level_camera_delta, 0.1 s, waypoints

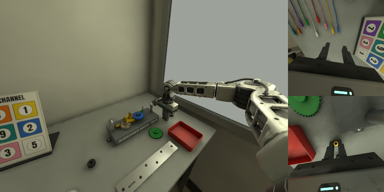R 133 399 463, 0 100 0, -61 0 79, 14. L -479 231 56, -1 100 -1, -24 0 97, 40. Base. Camera 414, 0 47 88, 100 0 0

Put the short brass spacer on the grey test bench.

R500500500500500500528 L500500501500500500500 B500500500
